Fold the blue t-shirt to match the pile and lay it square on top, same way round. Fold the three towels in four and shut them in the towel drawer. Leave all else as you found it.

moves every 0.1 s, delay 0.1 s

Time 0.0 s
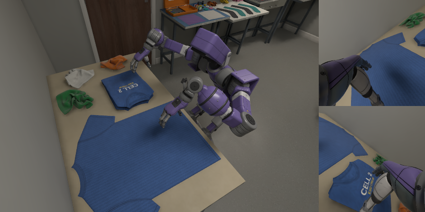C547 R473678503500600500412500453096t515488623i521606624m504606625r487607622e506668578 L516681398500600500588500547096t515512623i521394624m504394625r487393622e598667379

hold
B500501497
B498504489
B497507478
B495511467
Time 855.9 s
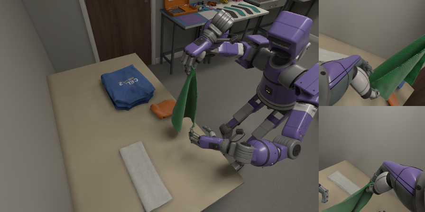C547 R531612405479597486419474447000t519537626i519553626m504548625r488547622e569625477 L549679380475534591596500526050t515486624i521420626m504421626r488420622e652688362

L495506516t500499500
L494507517r500501500
L495507517
L495505514
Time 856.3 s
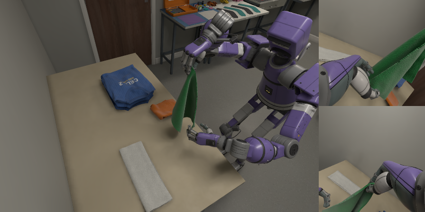C547 R531612405479597486419474447000t519537626i519553626m504548625r488547622e569625477 L547681386475535591596500526049t515485624i521421626m504422626r488421622e651690364

L497504510
L498503507
L499502504
hold
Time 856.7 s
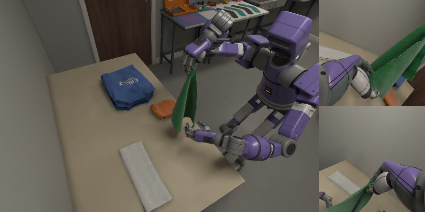C547 R531612405479597486419474447000t519537626i519553626m504548625r488547622e569625477 L545683391475534591596500526048t515485624i521421626m504422626r488421622e650691366

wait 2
Lt500499500i500501500m500501500r500502500
Lt500493499i500504499m500503499
Lt500498500i500502500
Lt500495500i500503500m500503500
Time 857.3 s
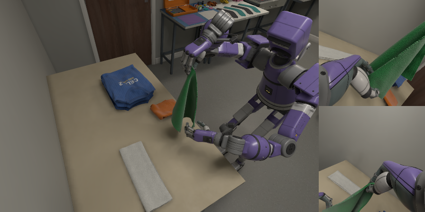C547 R531612405479597486419474447000t519537626i519553626m504548625r488547622e569625477 L545683391475534591596500526043t515481624i521424625m504424625r488423622e650692366

Lt500490499i500506500m500504500r500503500
Lt499500500i500501500m500499500
Lt500494499i500505499m500503499
Lt500504501i500499500m500500501
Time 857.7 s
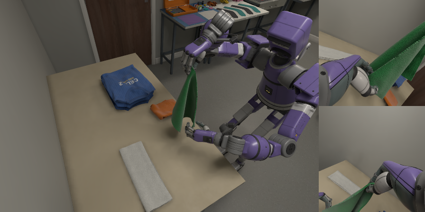C547 R531612405479597486419474447000t519537626i519553626m504548625r488547622e569625477 L545683391475534591596500526035t515477624i521427625m504426625r488425622e650692366

Lt500502500m500499500r500503500
Lt500496500i500502500m500501500
Lt500499500i500501500m500503500
L501500501t500498500i500504500m500505500r500503500
Lt500498500i500501500m500501500
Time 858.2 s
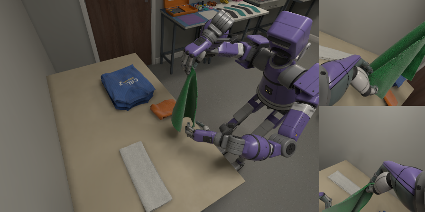C547 R531612405479597486419474447000t519537626i519553626m504548625r488547622e569625477 L545683391475534591596500526031t515475624i521429625m504428625r488428622e650692366

Lt501489498i500506499m500502499
Lt500499500i500501500m500501500
Lt500494499i500504500m500504500
Lt499504502i500499501m500501501r500502500
